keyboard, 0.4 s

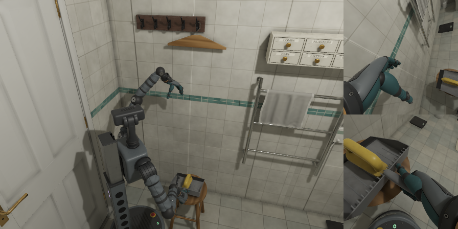R 50 1462 1152, -26 88 39, 94 33 -11, 0, tips 69 95 78, 20 39 80, 5 37 71, -10 33 63, -24 37 55. L 18 734 1456, 0 100 0, -87 0 -50, 96, tips 15 12 123, 21 -106 124, 4 -106 125, -13 -107 122, -28 -104 102. Camera 1939, 0 52 85, 100 1 0

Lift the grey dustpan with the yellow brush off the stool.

R> thumb -1 -1 1 index 1 48 26 middle -1 45 38 ring -3 37 39 little -5 24 30
